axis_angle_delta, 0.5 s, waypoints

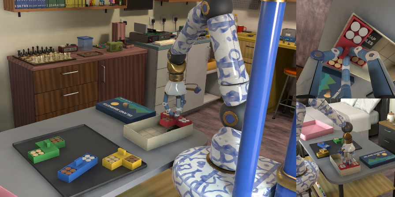R 403 -134 937, -1 -6 -100, 10 99 -6, 11, tips 0 -15 146, 11 7 145, -11 7 146. Base. Camera -387 919 1468, 63 -70 -34, -73 -68 5

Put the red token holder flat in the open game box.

position: -0.2 0.0 -2.4; rotation: -0.03 -1.00 0.03 1.0; gripper: 0.0; thumb: 0.0 1.7 -0.9; index: -1.3 -1.5 -1.0; middle: 1.3 -1.5 -1.1
base: 0.0 0.0 0.0
